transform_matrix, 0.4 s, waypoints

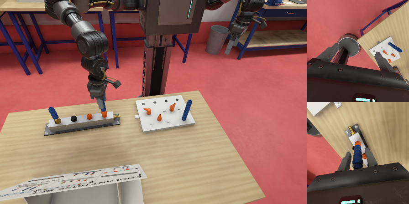R 500 -472 150, 0 0 -100, 96 -29 0, 42. L 430 197 337, 0 0 -100, 60 -80 0, 110. Base. Camera 1070 -437 729, -65 25 -72, 28 96 8
right matrix: 0.292 0.956 -0.002 0.500 0.956 -0.292 0.001 -0.472 0.000 -0.002 -1.000 0.150; gripper: 0.042
left matrix: 0.802 0.598 0.002 0.430 0.598 -0.802 0.000 0.197 0.002 0.001 -1.000 0.337; gripper: 0.110
base: 0.000 0.000 0.000

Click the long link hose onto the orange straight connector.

right matrix: 0.291 0.957 0.002 0.501 0.957 -0.291 0.001 -0.472 0.001 0.002 -1.000 0.174
